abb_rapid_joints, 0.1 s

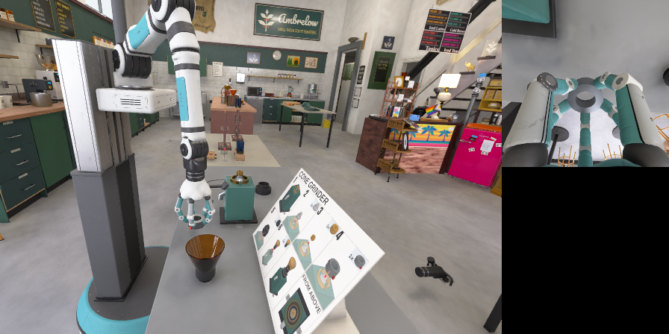R joints 46 60 112 0 8 86, 354 -301 71, 0 0 -100, -67 -74 0, 48, tips 0 -32 146, 32 -11 146, 19 26 146, -19 26 146, -30 -9 146. Torso joints 871. Base. Camera 497 -1013 521, 5 94 -33, 100 -3 6
MoveAbsJ [45.7,60.3,111.9,0.2,7.7,86.0], vmax, fine, tool0;
g_MoveTo 48.3;
Set_thumb [0.0,-32.3,146.2];
Set_index [32.4,-10.9,146.4];
Set_middle [18.8,25.7,146.1];
Set_ring [-19.2,26.1,146.4];
Set_little [-30.5,-8.8,146.0];
Set_torso [870.6];
Set_base [0.0,0.0,0.0];

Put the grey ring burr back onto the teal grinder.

MoveAbsJ [42.8,53.0,116.0,0.1,11.0,85.5], vmax, fine, tool0;
g_MoveTo 33.4;
Set_thumb [0.0,-12.7,137.3];
Set_index [5.3,-1.2,132.6];
Set_middle [3.0,3.8,132.3];
Set_ring [-1.6,3.4,131.7];
Set_little [-3.4,-1.0,132.3];
Set_base [-0.1,0.0,0.0];
